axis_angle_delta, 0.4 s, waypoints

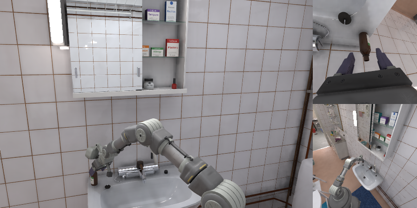R 765 -192 104, 61 -16 -77, 25 97 0, 64. Camera -65 647 784, 46 -86 -24, -88 -47 2

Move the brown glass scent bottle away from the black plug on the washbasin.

position: 4.2 -1.0 -5.4; rotation: -0.20 -0.98 0.07 0.4; gripper: 6.0
